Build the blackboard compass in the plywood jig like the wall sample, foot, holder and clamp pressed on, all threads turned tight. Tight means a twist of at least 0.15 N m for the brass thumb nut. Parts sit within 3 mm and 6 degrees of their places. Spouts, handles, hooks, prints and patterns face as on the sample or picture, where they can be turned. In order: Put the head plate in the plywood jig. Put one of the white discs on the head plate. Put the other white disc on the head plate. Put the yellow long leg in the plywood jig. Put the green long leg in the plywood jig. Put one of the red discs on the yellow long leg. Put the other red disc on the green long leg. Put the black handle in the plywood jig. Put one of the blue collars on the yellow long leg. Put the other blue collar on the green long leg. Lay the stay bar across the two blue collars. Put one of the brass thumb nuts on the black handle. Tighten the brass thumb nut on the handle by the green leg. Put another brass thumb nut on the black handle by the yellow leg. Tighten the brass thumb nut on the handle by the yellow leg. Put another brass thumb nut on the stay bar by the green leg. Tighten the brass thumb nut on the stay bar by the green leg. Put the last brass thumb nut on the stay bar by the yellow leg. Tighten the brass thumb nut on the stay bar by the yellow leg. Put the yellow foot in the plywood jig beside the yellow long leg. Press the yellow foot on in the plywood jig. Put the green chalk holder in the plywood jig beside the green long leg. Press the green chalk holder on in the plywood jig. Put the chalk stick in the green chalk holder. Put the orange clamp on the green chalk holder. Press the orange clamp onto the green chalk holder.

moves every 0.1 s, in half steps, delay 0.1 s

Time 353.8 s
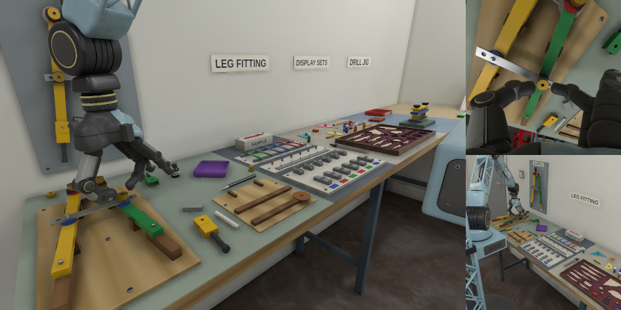C519 R437558364501600503536496593027t500474658i530616664m500524660r470619662e514411329

R501500501500394500500i500508493r500504497
R501500501500396500500r500502498
R500498500500396500500i500504496r500501499e519492563
R500498500500394500500
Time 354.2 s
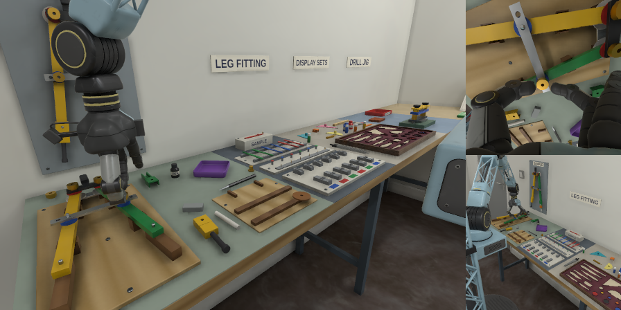C519 R437558364499600504462496592027t500474658i530623659m500524660r470624658e518409339

R501500501499394501500
R501506501497396500500i500504496
R501510501499396499500
R501512501500394500500
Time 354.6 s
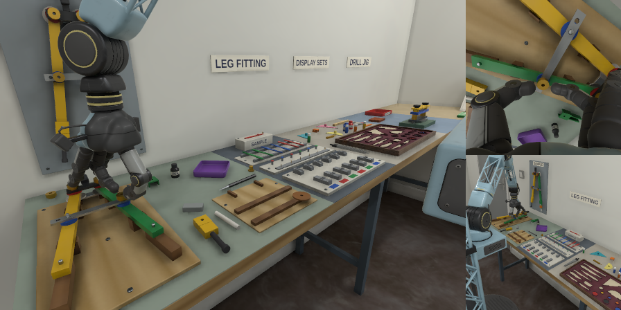C519 R437559365497600501405497532027t500474658i530622660m500524660r470625657e521409356

R500508500500404500500
R500506500500440500500
hold
R501500499
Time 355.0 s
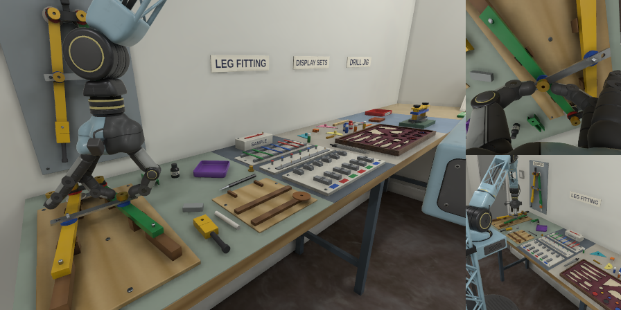C519 R437561365497600500401497486027t500474658i530622660m500524660r470625657e522411363

hold
hold
Ri500503497
R500500500500502500500t500504500m500496500
R500500500500504500500t500505500m500495500
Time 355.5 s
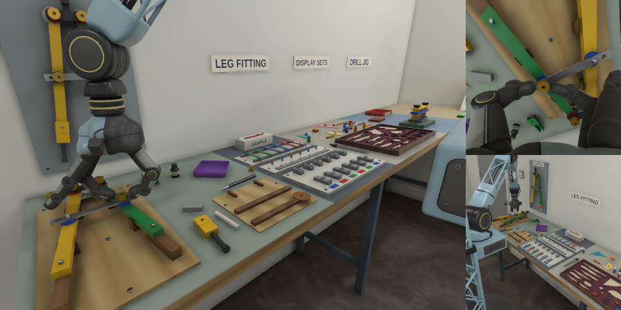C519 R437561364497600500401497487026t500474658i530621660m500523660r470625657e523411363

R500500500500506500500t500505500m500495500
R501498501500510500500t500499500m500499500
R501500501500518500500t500502498i500502498m500495497r500498502
R500500500500530500500t500505496i500499501m500490494r500493506
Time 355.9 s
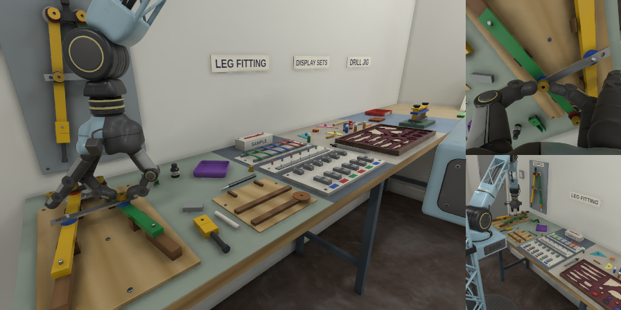C519 R437560365497600500400497493021t500477658i530621661m500521661r470625657e522411362

R500500500500558500500t500507496i500495504m500487493
R501500499500584500500i500493505r500492506
R501500499500600500500t500507497i500492506m500489495r500492506
R501500499500604500500i500492505r500492506
